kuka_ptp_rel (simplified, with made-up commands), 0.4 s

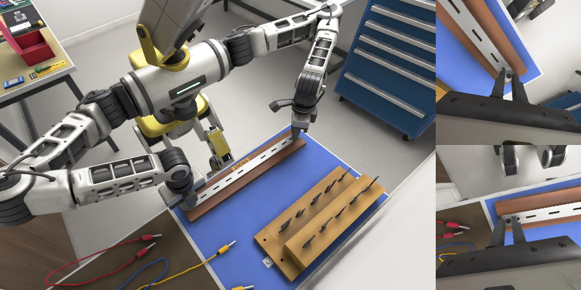R joints 112 47 -115 133 -84 74 -101, 313 -155 779, 0 0 -100, -5 100 0, 16. L joints 114 73 -117 135 92 -83 103, 308 265 779, 0 0 -100, -68 73 0, 16. Torso joints 237. Base. Camera 631 -213 1439, -53 29 -79, 56 82 -7

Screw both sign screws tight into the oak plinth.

R: PTP_REL {A1 -2.11, A2 0.80, A3 2.27, A4 0.07, A5 -0.75, A6 1.58, A7 -44.07}
R: GRIP(0.0)
L: PTP_REL {A1 0.42, A2 -0.15, A3 -0.53, A4 0.19, A5 -0.23, A6 0.10, A7 44.39}
L: GRIP(0.0)
